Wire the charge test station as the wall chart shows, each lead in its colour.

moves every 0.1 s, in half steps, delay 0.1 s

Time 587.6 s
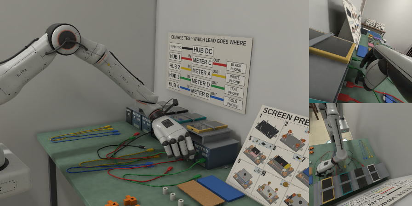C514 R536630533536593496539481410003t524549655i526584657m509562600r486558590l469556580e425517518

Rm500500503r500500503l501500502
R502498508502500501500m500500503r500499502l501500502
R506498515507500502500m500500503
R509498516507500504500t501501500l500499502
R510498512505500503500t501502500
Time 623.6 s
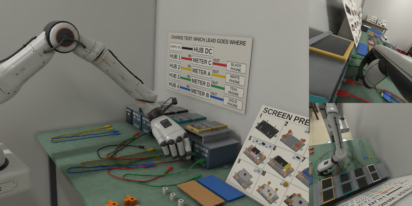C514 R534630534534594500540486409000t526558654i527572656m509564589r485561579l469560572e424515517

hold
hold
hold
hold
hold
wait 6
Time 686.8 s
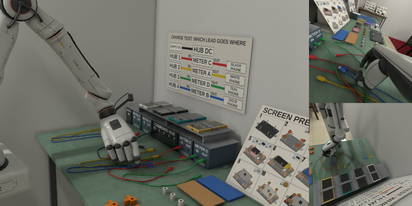C514 R486628522528595512538501408002t524550655i526584656m509562605r486557594l470555585e396491503

hold
R516510504500508500500
R531522508500516500500
R531526508498516501500
R520524505498512499500
R509520502499506498500
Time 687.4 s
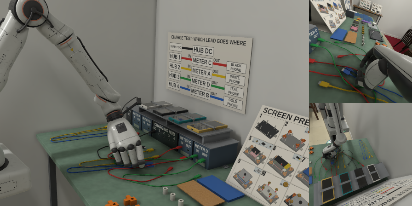C514 R492634524529595508528500404002t524550655i526584656m509562605r486557594l470555585e404496509

R502514499
R500506500
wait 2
Rt500502501i500498500
Rt500504501i500496501
Ri500495501
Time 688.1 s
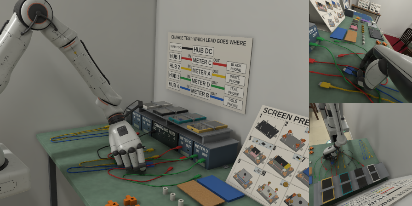C514 R492635524530595508527500404001t524551654i526583656m509562605r486557594l470555585e405497510

Rt500499500i500495500
Rt500497500i501494499
Ri501494499
Ri501495499
Ri501495499
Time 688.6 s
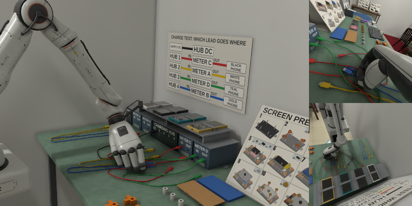C514 R493636524530595508527500404000t525551653i527575657m509561605r486557594l470555585e405497510

Rt500501501i500499500
Rt501507499i501495497m500500497r500500498l500500498
Rt501514495i502489493m500499495r500500496l501500496
Rt502518492i503484489r500500496l501501496
Rt502518492m500500495r500500496l501501496
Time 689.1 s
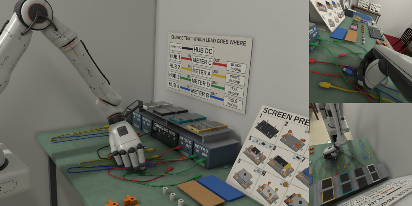C514 R493636524530595508527500404000t525553653i527572656m509561602r486557592l470555583e405497510

R499500496m500500495r500500496l501501496
R499492488i503483490r500500496
R497484476i503483489m500500496r500501496l500501497
R495486460502498499500t502518491m500500496r499501496l500501497
R489494447i503482488m500500496r499501496l500501497
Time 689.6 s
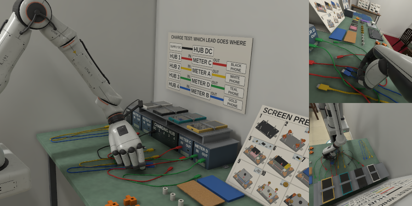C514 R493634522530595508527500404000t525554654i527572657m509561596r487557585l470557577e404496508

R484496436500496500500m500501497r499501497l500501497
R477496434i503482488m500501497r500501497
R464498437500504500500m500502498r500502498l500501498
R452498447500514500500m500502498
R444500457498518499500r499502499
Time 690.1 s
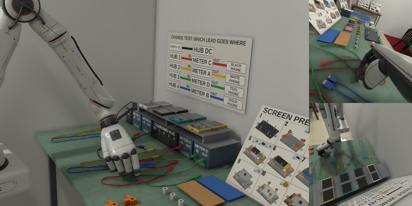C514 R487633505529595510528501404000t525555654i527572657m509562590r486559580l469559573e399491499

R440500463498520501500r499502499
R441500467498520501500
R444500470498518501500
R454502476499514502500
R466502483501510502500
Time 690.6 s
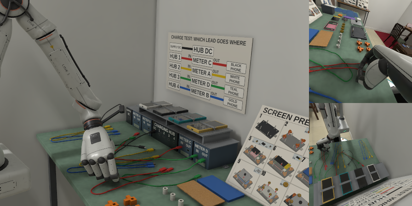C514 R471633495531595504512500401000t525555654i527572657m509564589r485561579l469559572e392488496

R480502489501506502500
hold
hold
hold
hold
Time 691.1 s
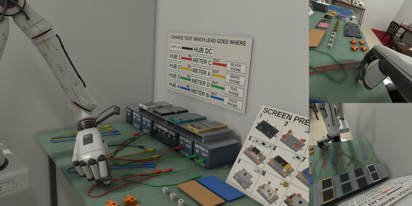C514 R467634492531595502507500400000t525555654i527572657m509564589r485561579l469559572e391488495

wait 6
Rt502517491i503484489m500500501r500500501l500500501
Rt501508495i501494494m500499506r500500504l501498503
Rt500498499i499508498m500499508r501495508l501499506
Rt500493501i498513500m500499509r500497512l501498506
Rt500492502i498513501r500498509
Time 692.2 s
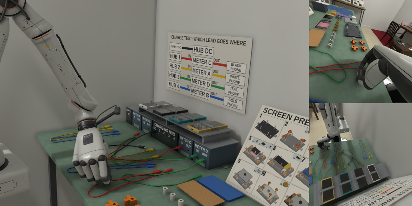C514 R467634492531595502507500400000t524555653i527575656m509563594r486559584l469558575e391488495

Rt500494501i499508501r500500506l500499503
Rt500498500i500502500m499500503l500500502
Ri500499500m499500503l500500502
R500494500m500500503l501500502
R502484499m500500503l501500502
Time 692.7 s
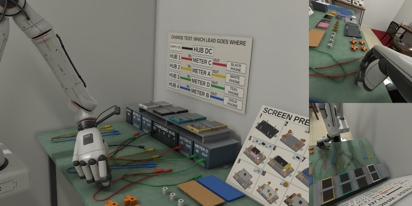C514 R467633492531595502507500400006t524547655i525587657m509562602r486557594l469557581e391488495

R502472501m500500503l500500502
R502466501l500499502
R502470501
Rm500500501l501499501
hold
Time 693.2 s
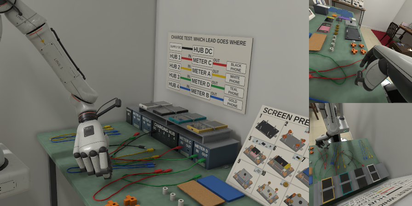C514 R468626493531595503507500400005t524547655i525586657m509562605r486557594l470556584e385486492

hold
hold
R500498500
R502496501t500498500i500502500
R520484511500496500500
R539472522500490500500
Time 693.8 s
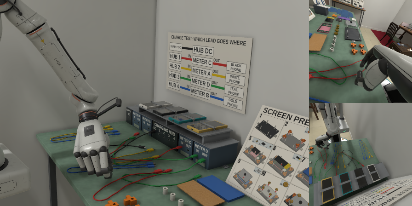C514 R468626493530595502507500400007t524546655i525587657m509562605r486557594l470555584e385486492

R549476526500482500500
R549486526499474498500
R546494524499470498500
R547496526499468498500
R547498526499468498500
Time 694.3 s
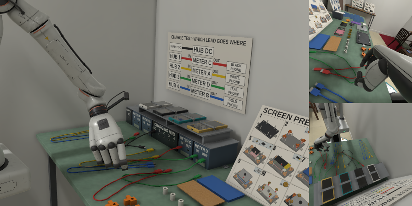C514 R480622500530595508526500403008t524545655i525588657m509562605r486557594l470555584e387486492

R545502527502470499500
R544510525502476499500
R544518525499480498500
R540526524499486498500
R533530520501492498500
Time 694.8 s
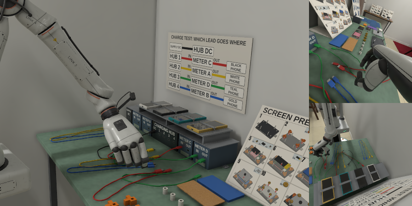C514 R493624508526595515549500413008t524545655i525588657m509562605r486557594l470555584e393488494

R517518510
R505506503
hold
hold
R516504512499514498500t500501500i500499500
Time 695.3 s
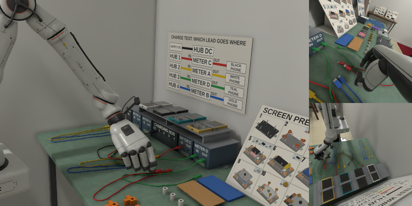C514 R498628511526595516552500415008t524545655i525588657m509562605r486557594l470555584e398490497

R532512526500530500500
R538520531500536500500
R532520526500532500500
R519520517500518500500
R506520507
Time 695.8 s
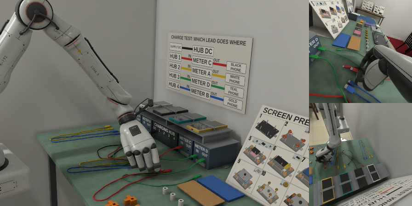C514 R506632517530595509528500404007t524546655i525587657m509562605r486557594l470555584e411499506

R497512505500494500500
R494502510500488500500
R494498514502486499500
R494500514502486499500
R494502508
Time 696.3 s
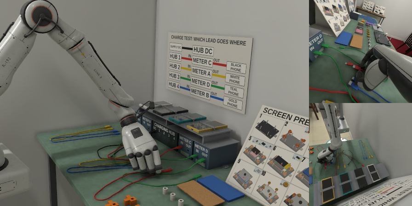C514 R505635520529595511535500406007t524546655i525588657m509562605r486557594l470555584e410499507

R497504503
hold
R500504500i499498499
hold
hold
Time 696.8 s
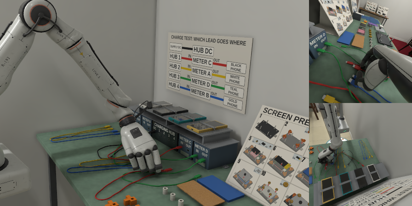C514 R505635520529595512538500407007t524547654i525588656m509562605r486557594l470555584e410499507

hold
Ri500498500
hold
Rt500499501
Ri500499501
hold
R499500502
R501500504i499499500
R502504506
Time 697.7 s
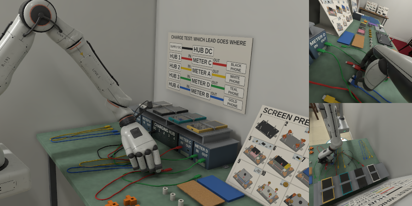C514 R505635520529595512538500407007t525546655i525587657m509562605r486557594l470555584e410499507

R501506504t500499500
R501508502
R501510502t500504500i501495500
hold
Ri500500501
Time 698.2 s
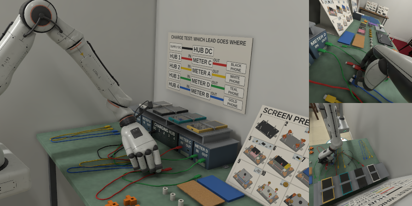C514 R505635521529595512537500407004t525549654i525586657m509562605r486557594l470555584e410499507

Rt499502500i499502500
R499508502501498502500t499502500
Rt500502501
R500508500500500500500t500502501i500501501
Rt500503501
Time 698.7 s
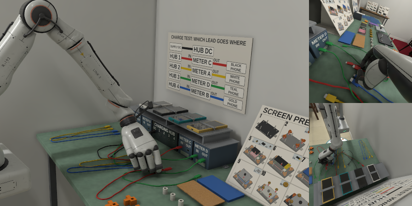C514 R506635521529595512538500408000t525554654i525587656m509562605r486557594l470555584e410499507

hold
Rt499500500i500499500
Rt499501498i500497499m500500498r500501498l500500498
Rm500500497r500501497
R498502499t500501499m500500496r500501497l500501497
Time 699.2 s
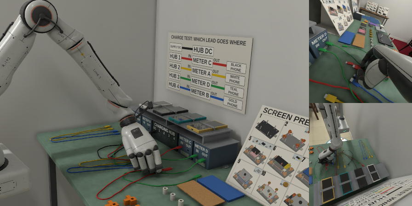C514 R506635521529595512538500407000t525555653i525586655m509562604r486558592l470555583e410499507

R496492499r500500497
R495480497m500500498
R495468497t500502499i500497499m500500498l501500499
R495470497t500503499m500500497r499501498l501500498
Rt500504499i500496499m500500496r499501496l500501497
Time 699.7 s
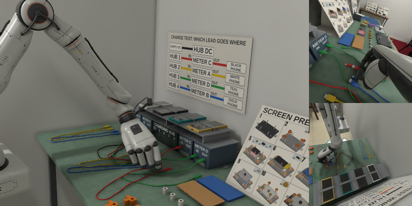C514 R505631521529595512538500408000t525554653i525585655m509562600r486558589l470556581e408497506

Rm500500496l500501497
Rt501505498i501495498m500500496r500501496l500501497
Rt501506497i501494497m500500496r500501496l501501497
R502496491500502500500t501507497i501493497m500501496r500501496l501501497
R508492477500504500500m500501497r500501497l500501497
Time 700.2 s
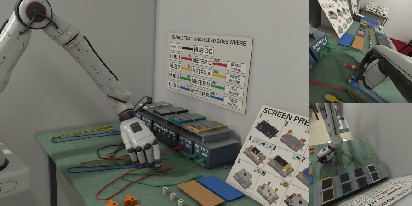C514 R505630521529595512538500407000t524555654i525585656m509562593r486559583l469558576e407497505

R513490465500510500500m500501497r500501497
R517492458500520500500m500501498r500502498l500501498
R519496457500526500500m500501498
R517502458500530500500t502509496i502492497r499501499
R518508460500526500500t502511495i502490496
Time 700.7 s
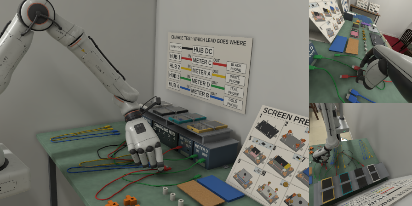C514 R510629509530595506519501402000t524555654i525585656m509564589r486561580l469560572e411499503

R518520460500516500500t502512494i502489495
R514526467t502513494i502488494
R505528482t502513493i502487493m500500501l501499501
R500522494t501507497i501493497
Rt500501500i500499500m500500499l500501500
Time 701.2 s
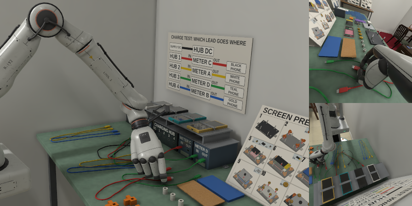C514 R513635503530595504512501401000t524555654i525585656m509564590r485561580l469559573e417502503

Rt500499500i500501501m500500499l500501500
Rt500498500i500502501
Rt500497500i500503500
Rt500497500i500504500
Rt500496500i499505500
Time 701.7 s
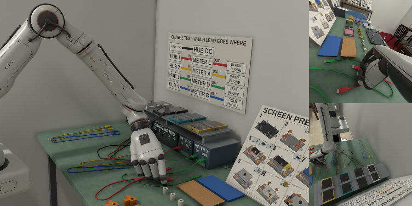C514 R513636503530595504512500401002t524552654i525587657m509564589r485561580l468560573e417503503

Rt500494500i499502500m500498506r501497504l500499502
Ri500499500m500497510r501496505l502496505
Rm500499512r500498508l502495506
R502498499t500498500i500498500m500500509r500499505l501498507
R506498500m500501506r500500504
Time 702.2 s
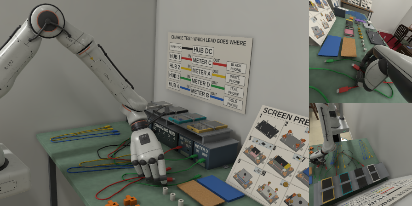C514 R513636503530595504512500401008t524546654i525589657m509562600r486557587l470555578e417503503

R508498500r500500503l500501504
Rm499500502r500500503
R499500498r500500503l501500502
Rr500500503
Rm500500501l501499501
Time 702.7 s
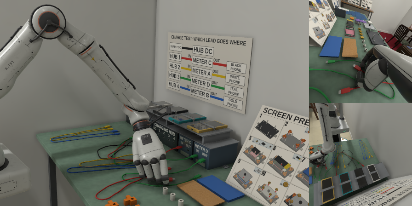C514 R514636503530595504512500401008t524545654i525588657m509562605r486557592l470556584e418503503

hold
R498496499
R498488501499504498500
R501478502499510498500
R502482501500520500500
R503492503500528500500
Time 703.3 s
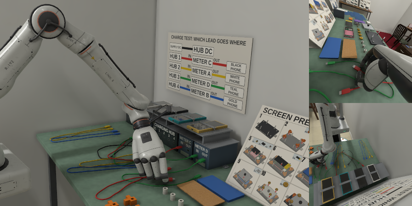C514 R515633503531595503509500400008t524545654i525588657m509561605r486557593l470555584e418503503

R503500503498532501500
R503502503500532500500
R502512501500520500500
R500518500500506500500
R498514499
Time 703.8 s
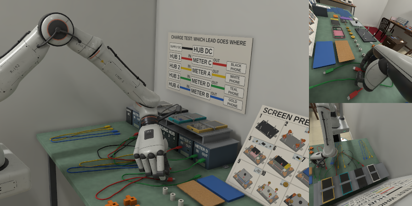C514 R516634503530595494483500401008t524545654i525588657m509561605r486557593l470555584e424509507

hold
hold
Rt500502500i500498500
Rt501505500i501495500
hold
Ri501495500
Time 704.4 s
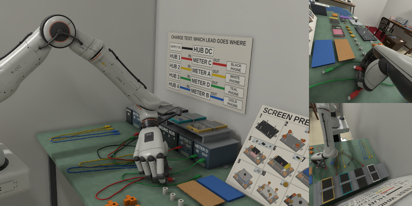C514 R516636503530595494483500402006t524547654i525587657m509561605r486557593l470555584e424510507

Rt499502501i500495500
Rt500503498i500494497m500500499r500500499l500500499
Rt501511494i502487493m500500496r500500496l500500497
Rt502519490i504481489m500500495l501501496
Rm500500495r500500496l501501496
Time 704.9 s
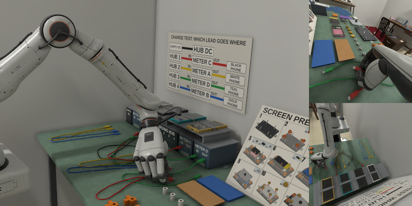C514 R516636503530595495483500402000t525550654i526582656m509561604r486557592l470555583e424510507

R498488501t502517492i503483491m500500495r500500496l501501496
R496478499t501512494i501487493m500500496r500500496
R494468500t501508497i501491496m500500496r500501496l500501497
R494468500m500500496r500501496l500501497
R496478501m500500496r500501496l500501497
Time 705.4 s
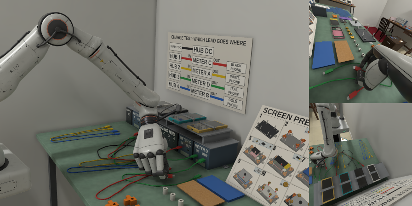C514 R515632503531595495483500402000t525550654i526582657m509562596r486557585l470557577e422508507

Rm500500496r499501496l500501497
hold
Rm500501497r499502498l500501498
R498496501
R503482512500496500500m500502498r500502499l500501499
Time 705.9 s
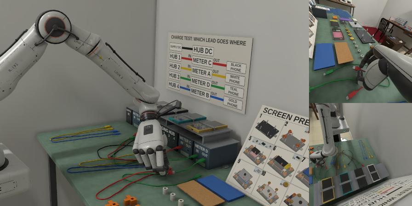C514 R515629504530595495483500402000t525550655i526581657m509562591r486559580l469559573e421507506

R508468529500490500500
R512464544500482500500t500509496i501490495r500502499
R517468551500476500500
R520480555500472500500t501509496
R520492555500468500500
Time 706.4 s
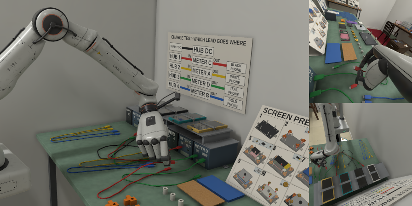C514 R518622514531595499498500400001t524550655i526581657m509564589r486561579l469560572e418505508

R519498553500466500500t501510495i502489494
R517498553500466500500t502512494i503488493
R518498555502466499500t502514493i503486492
R520500555502466499500t502516492i503484491
R520504555500470500500t502517492i503483490
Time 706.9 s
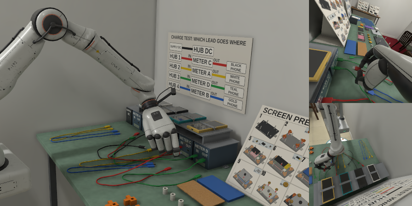C514 R523622529529595507526499404001t525551654i526581657m509564589r486561579l469560572e417505511

R518512555500474500500t502518491i503482489
R520518548502482499500
R520520540502490499500
R521518529
R519512517
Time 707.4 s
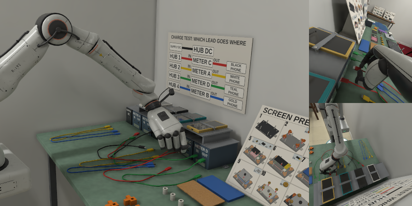C514 R529626544526596512546499411001t525551655i526581657m509564589r486561579l469560572e420511516

R512506507
hold
Rt502517491i504483490
Rt501513494i502487493m500501499l500500499
Rt500508496i500491495r499501499
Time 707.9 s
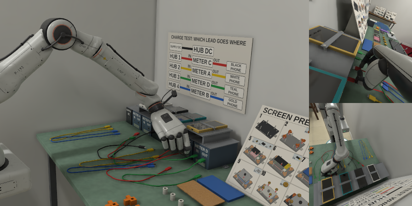C514 R532628546526596513546499411001t525551655i527581657m509564589r486561579l469560572e422513517

Ri499491495
Rl501500500
R500498500500498500500m500499501
R500498500503492503500
R500498500505488509500
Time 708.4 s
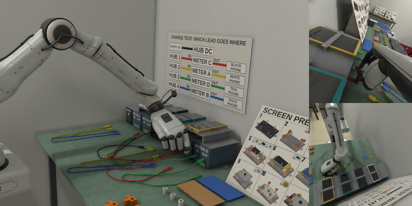C514 R532628546526596514547500412001t524551655i526581657m509564588r485562578l468560571e422512516

R499496498505490509500t502510495i502490494r500499501l501500501
R500496500i502489494
Rt502508496i502491495
Rt501508496
hold
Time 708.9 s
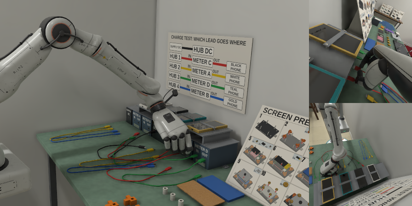C514 R532628546520596517552504415001t525550655i526581657m509564589r485561580l469560572e422511515

hold
R500500500
R502500501
R503498503
R505496505
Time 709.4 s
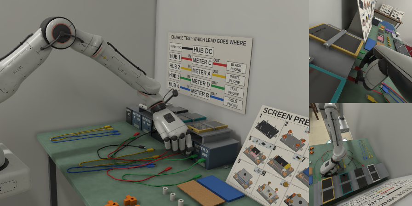C514 R532628547520596517552504415001t525550655i526581657m509564589r485561580l469560572e422512515

R505496505t501509496
R508496506t502511495i502489494
R508496506t503513494i503487493
Rt504515493i503485492
Rt504517492i503483491
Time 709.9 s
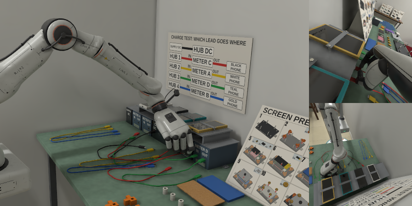C514 R533628547520596517552504414001t523551655i526582657m509564589r485561580l469560572e423513516

Rt504518491i502482490
Ri502482489
R501496504
Rt505517491i503482490
R500498500t502508496i501491495
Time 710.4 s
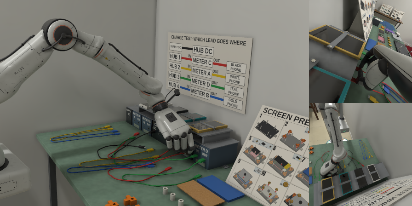C514 R534628548520596517552504415000t522551655i526582657m509564589r485561580l469560572e423513516

R499500496t500499500i499500500l500500501
Ri500501500l500500501
R497500497t500498500i500502500l501500500
R490500494499504498500t500497500i500503500l501500500
R483500492498510494500t500497500i500503500
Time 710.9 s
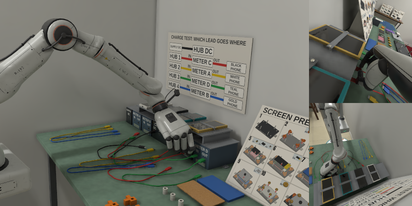C514 R533628547521596517551504414004t522549655i526583657m509564589r485561580l468560573e423513516

R479500491498514492500t501499500i500503500m500498507r500498505l500499502
R477500492498514492500m500497510l502496505
R484498494498512494500t501500500i499500499m500499512r501496506l501497508
R493498496t501500500m500500509r500498507l501499505
Rt501500500m500500503r500499506l500500504
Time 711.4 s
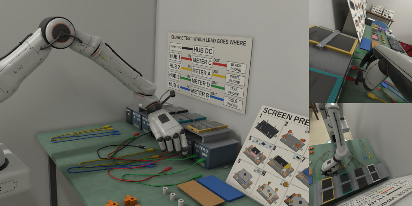C514 R529628545528595513542500409005t523547655i525586657m509561600r486557586l469556579e421512517

Rm500500503r500501505l501500502
Rm500501503r500500503l501500502
R498500499r500500503l501500502
R496500499l501499503
Rt501505500i501495500
